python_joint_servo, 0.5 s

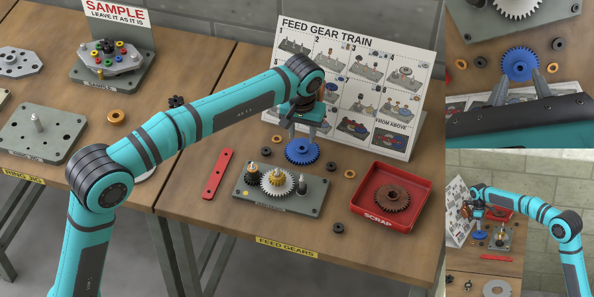R joints 34 17 82 0 82 -35, 693 -434 73, -1 0 -100, -1 100 0, 44. Camera -524 -809 1565, 57 29 -77, 36 -93 -8
arm.servo_j([0.602, 0.293, 1.424, -0.001, 1.427, -0.615])
arm.gripper.move(0.044)

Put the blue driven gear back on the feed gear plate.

arm.servo_j([0.601, 0.297, 1.450, 0.002, 1.391, -0.616])
